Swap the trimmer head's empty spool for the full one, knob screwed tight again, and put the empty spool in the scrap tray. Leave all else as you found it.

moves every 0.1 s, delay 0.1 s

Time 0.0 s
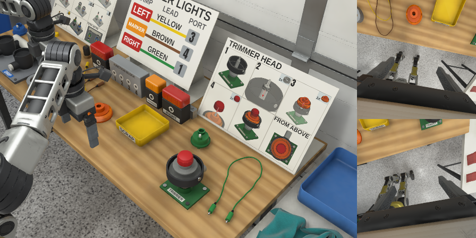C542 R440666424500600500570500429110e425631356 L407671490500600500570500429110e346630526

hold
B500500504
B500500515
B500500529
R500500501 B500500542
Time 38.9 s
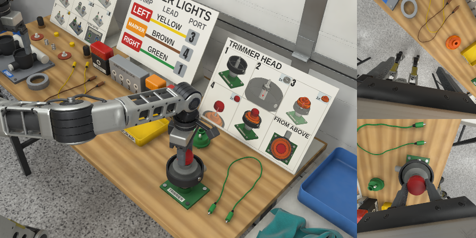C542 R505706441500600500464500407044e446636401 L365671524500600500597500475110e294630524

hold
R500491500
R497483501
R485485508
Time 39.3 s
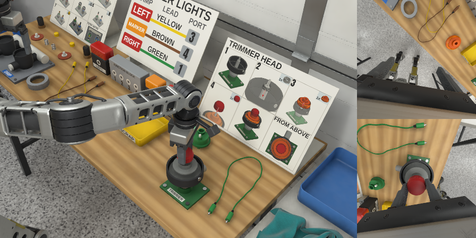C542 R505704441500600500464500407044e446636401 L365671524500600500597500475110e294630524

R471492517
R462498521
R458503523
R458508524501500501490
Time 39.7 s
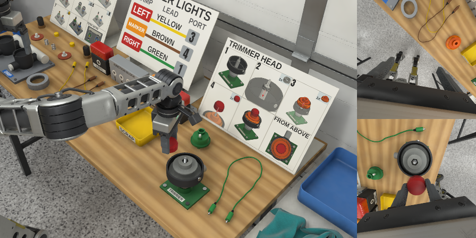C542 R491701448501600500464500407044e443631398 L365671524500600500597500475110e294630524

R460514523500500501490e499500499
R467525519500500501490
R475536515
R485544509
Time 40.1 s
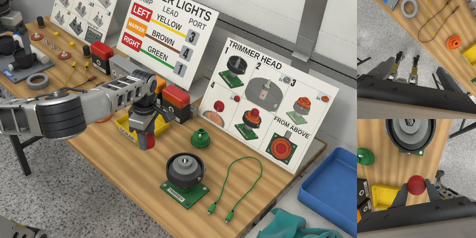C542 R475710457500600500464500407044e442630398 L365671524500600500597500475110e294630524

R493547504
R498546501
R500542500
R500533500
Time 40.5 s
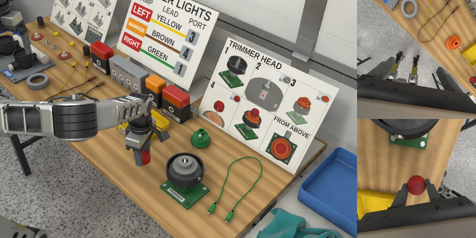C542 R472730459499600500464500407044e447636403 L365671524500600500597500475110e294630524

R500523500
R500516499
R500512499
R501506500
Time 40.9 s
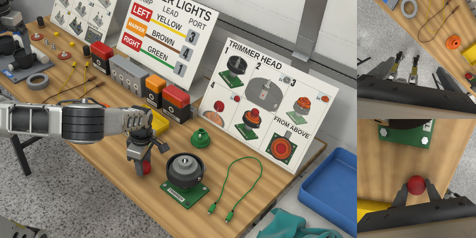C542 R472740459500600500464500407044e450641406 L365671524500600500597500475110e294630524

hold
hold
hold
R499500500500500500516
hold
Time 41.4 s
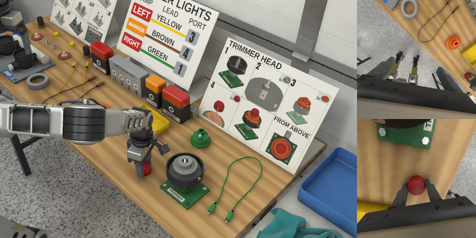C542 R473741459500600500464500407044e450642406 L365671524500600500597500475110e294630524

hold
hold
R500496500
R501487500
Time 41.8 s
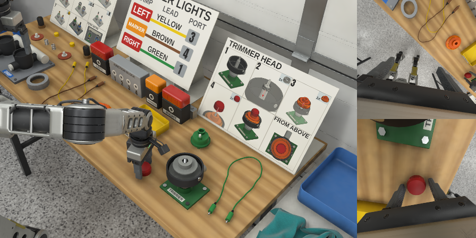C542 R472741459500600500464500407060e450642406 L365671524500600500597500475110e294630524

R501475500
R500463500
R499455500
R500452500
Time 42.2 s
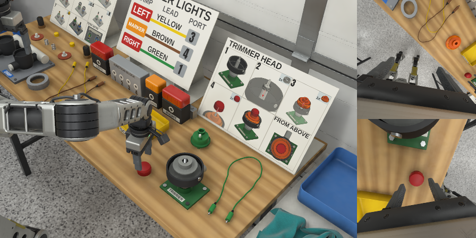C542 R472728459500600500464500407060e447637403 L365671524500600500597500475110e294630524

R505452498
R511454494e490490488
R520461488
R531471483
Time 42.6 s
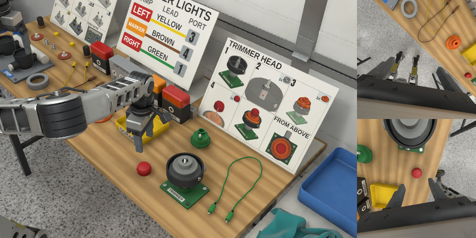C542 R476707457500600500464500407060e442630398 L365671524500600500597500475110e294630524

R539483479500500500497
R542493476500500500497
R542500475
R542504476
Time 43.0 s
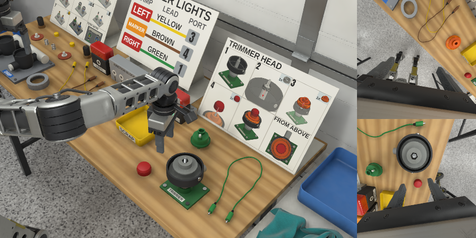C542 R493700448500600501464500407057e442631397 L365671524500600500597500475110e294630524

R534512481
R519524490
R507527496
R501522499
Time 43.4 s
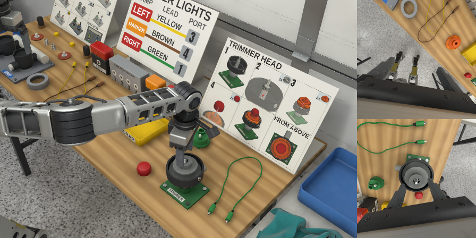C542 R505707441499600501464500407057e446637401 L365671524500600500597500475110e294630524

R500513500
hold
R500501500
R500500500500500500460
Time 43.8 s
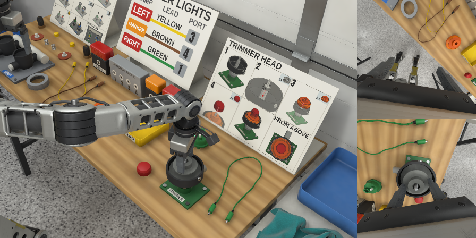C542 R505712441500600500464500407057e447638402 L365671524500600500597500475110e294630524

R500500500500500500460
R500500500500500500461
hold
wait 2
R500491500
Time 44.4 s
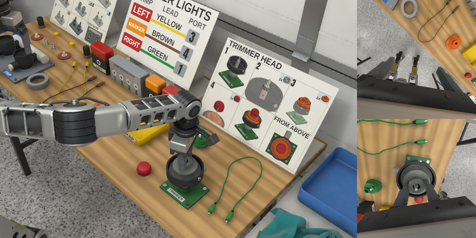C542 R505712441500600500464500407038e447638402 L365671524500600500597500475110e294630524

R500481500
R500472500
R500466501
R498459504
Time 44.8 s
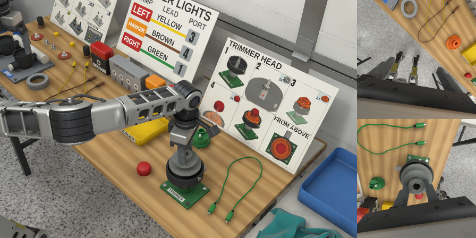C542 R505703441500600500464500407038e446636401 L365671524500600500597500475110e294630524

R494458509
R486474524
R478493538
R475503544
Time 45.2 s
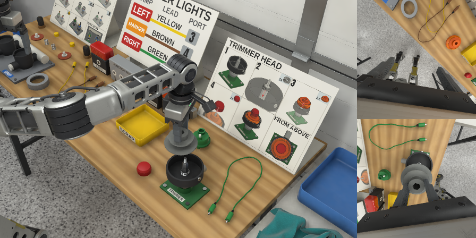C542 R500689449500600500464500407038e445632402 L365671524500600500597500475110e294630524

R475504545
R475505545e511514516
R475505544e512518518
R478504539e511519518
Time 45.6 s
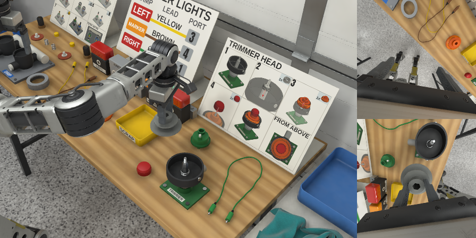C542 R489691468500600500464500407038e448636407 L365671524500600500597500475110e294630524

R481503532e509517517
R483503529e507509519
R483503530e501488520
R482503533e497473525
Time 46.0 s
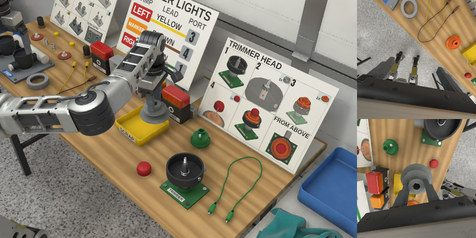C542 R481693483500600500464500407038e452642415 L365671524500600500597500475110e294630524

R480505536e497476530
R479512538
R479521538
R482532533
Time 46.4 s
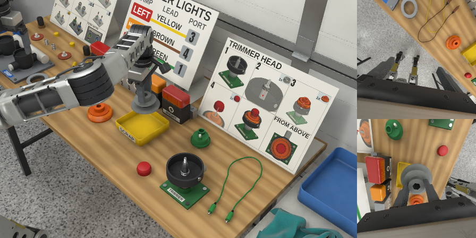C542 R472697498500600499464499407038e451632428 L365671524500600500597500475110e294630524

R487540524
R493544513
R497540506
R500528502
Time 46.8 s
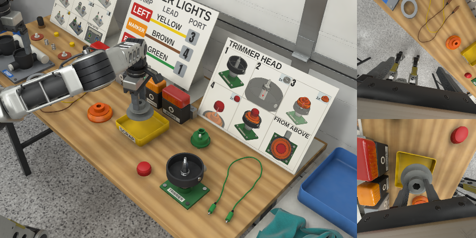C542 R466715507500600500464499407038e450632441 L365671524500600500597500475110e294630524

R501516501
R501508500
R500503500
hold
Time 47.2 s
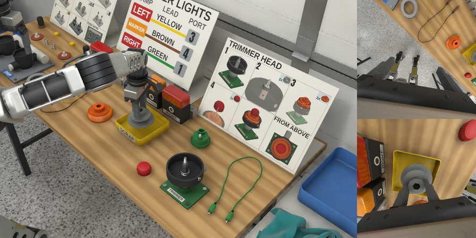C542 R467722507500600500464500407038e451635444 L365671524500600500597500475110e294630524

hold
R500507500
R500516500
R501520500
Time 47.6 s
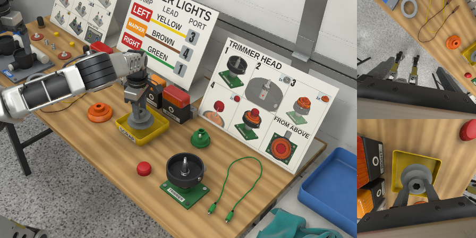C542 R466724507500600500464500407038e451636445 L365671524500600500597500475110e294630524

R500519500
R500516500
R500512500
R500506500
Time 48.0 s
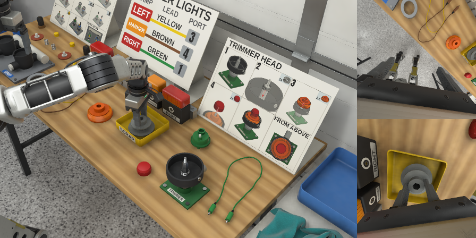C542 R467733507500600500464500407038e451639448 L365671524500600500597500475110e294630524

hold
hold
R500500500500500500518
hold
hold
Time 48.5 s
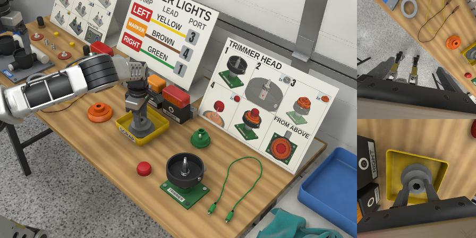C542 R467733507500600500464500407047e451639448 L365671524500600500597500475110e294630524

hold
R500499499
R500491500
R499482500
R493472503
